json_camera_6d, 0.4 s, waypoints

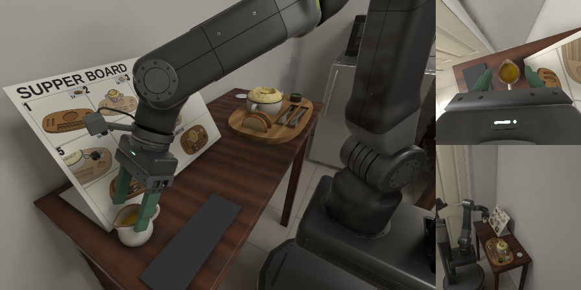R -153 113 373, -33 93 18, -71 -37 60, 72. Base. Camera 365, -2 -84 -54
{"arm": {"position": [-0.153, 0.113, 0.373], "rotation": [-0.623, -0.074, -0.779, -0.708, -0.371, 0.601], "gripper": 0.072}, "base": [0.000, 0.000, 0.000]}

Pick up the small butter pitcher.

{"arm": {"position": [-0.152, 0.153, 0.399], "rotation": [-0.624, -0.073, -0.778, -0.708, -0.371, 0.601], "gripper": 0.072}, "base": [0.000, 0.000, 0.000]}
